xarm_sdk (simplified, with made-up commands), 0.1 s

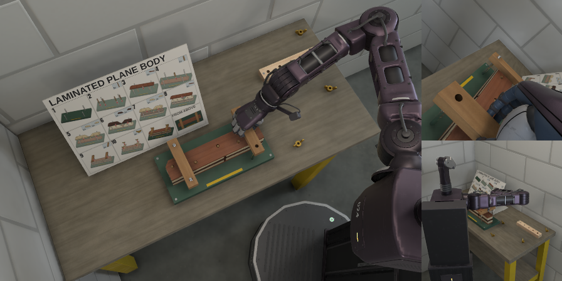R 391 -250 138, -1 -1 -100, 78 62 -1, 25, tips 13 20 104, 17 58 105, 3 57 105, -11 56 103, -23 53 92. Base. Camera 442 186 1177, 5 -35 -94, -99 -16 1
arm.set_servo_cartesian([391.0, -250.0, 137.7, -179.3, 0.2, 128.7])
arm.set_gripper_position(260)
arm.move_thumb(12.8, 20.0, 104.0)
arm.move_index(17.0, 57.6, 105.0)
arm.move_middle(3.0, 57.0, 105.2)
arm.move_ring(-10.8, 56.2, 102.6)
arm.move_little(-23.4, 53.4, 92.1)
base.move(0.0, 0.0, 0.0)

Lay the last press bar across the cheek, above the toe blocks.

arm.set_servo_cartesian([390.2, -250.0, 131.2, -179.4, 0.1, 128.7])
arm.set_gripper_position(102)
arm.move_thumb(12.0, 45.1, 95.0)
arm.move_index(16.8, 43.7, 101.0)
arm.move_middle(3.6, 48.3, 102.2)
arm.move_ring(-10.3, 51.6, 101.4)
arm.move_little(-23.5, 53.3, 92.1)
base.move(0.0, 0.1, 0.0)
